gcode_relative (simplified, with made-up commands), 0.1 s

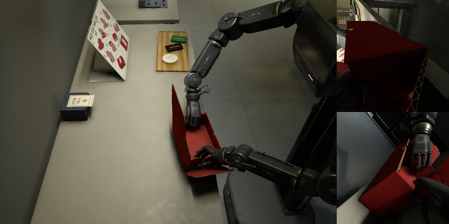R 466 -93 13, 9 10 -99, -9 99 10, 3, tips 12 30 104, 17 46 103, 4 47 104, -11 49 102, -23 52 91. L 475 127 25, 72 16 -67, -14 99 8, 1, tips 13 -32 104, 18 -47 105, 2 -44 105, -10 -42 102, -23 -41 91. Base. Camera 643 766 991, -5 -69 -72, -100 6 1

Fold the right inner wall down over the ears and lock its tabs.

T1 G91 G1 X0.6 Y-0.1 Z0.0 A0.2 B0.2 C-0.1 S0.0
T1 M100 (ring) 0.7 -1.5 -0.8
T2 G91 G1 X0.0 Y5.8 Z13.9 A-2.7 B-0.8 C-0.5 S3.7
T2 M100 (index) 0.2 -2.2 0.1
T2 M100 (middle) -0.2 -1.9 -0.1
T2 M100 (little) 0.0 -1.7 0.0
